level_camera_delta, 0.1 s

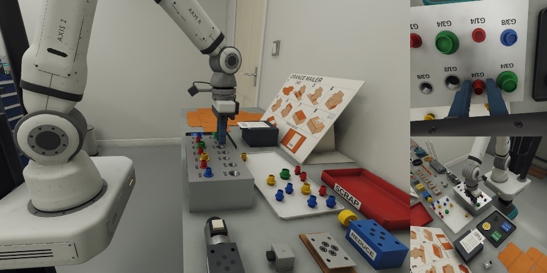R 51 221 592, -1 100 0, -12 0 99, 21. Base. Camera 1114, 0 34 94, 100 -1 0

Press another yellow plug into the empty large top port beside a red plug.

R502483501500500500500
